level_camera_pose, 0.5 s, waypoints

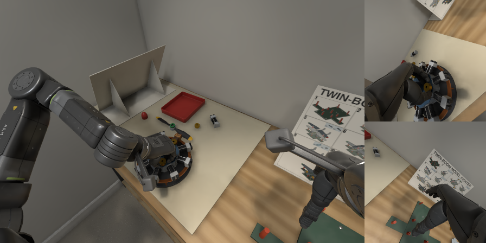R 222 323 131, 0 100 0, 67 0 74, 96, tips 15 -12 123, 21 106 124, 4 106 125, -13 107 122, -28 104 102. L -99 460 309, -15 97 19, -80 -1 -60, 22, tips 13 -26 124, 24 -64 125, 6 -63 126, -10 -40 60, -21 -39 55. Base. Camera 1398, -5 68 73, 100 8 0
R555581283500600500567500574096t500500500i500500500m500500500r500500500l500500500 L475615327485597519420499440022t500500500i500500500m500500500r500500500l500500500 B500500500

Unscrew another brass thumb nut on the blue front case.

L475615327502597523404496527027t502500500i499497500m500496499r500500504l500500504
